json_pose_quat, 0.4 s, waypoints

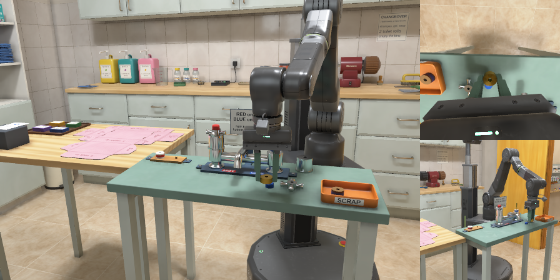R 492 -349 864, 0 1 -100, -29 -96 -1, 29. Camera 1239 -562 1175, -96 10 -27, 11 99 -3
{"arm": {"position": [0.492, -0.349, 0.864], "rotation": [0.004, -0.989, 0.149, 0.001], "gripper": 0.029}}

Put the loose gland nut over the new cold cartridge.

{"arm": {"position": [0.443, -0.325, 0.929], "rotation": [0.004, -0.960, -0.278, 0.002], "gripper": 0.019}}
